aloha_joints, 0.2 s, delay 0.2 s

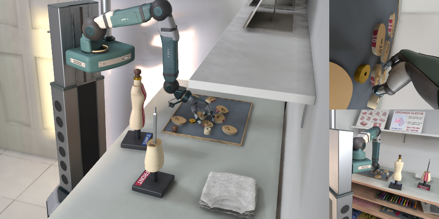R joints -26 64 112 -56 -63, 581 230 29, 73 -24 -64, 32 95 1, 38, tips 15 10 124, 15 83 125, 6 43 74. Torso joints 730. Base. Camera 1542 -1178 861, -60 68 -42, 74 67 3
[-0.457, 1.125, 1.952, -0.974, -1.091, 0.40, 0.015, 0.010, 0.124, 0.015, 0.083, 0.125, 0.006, 0.043, 0.074, 0.730, 0.000, 0.000, 0.000]

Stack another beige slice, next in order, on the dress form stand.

[-0.451, 1.065, 1.960, -0.858, -1.009, 0.40, 0.015, 0.010, 0.124, 0.015, 0.082, 0.125, 0.006, 0.043, 0.074, 0.730, 0.000, 0.000, 0.000]
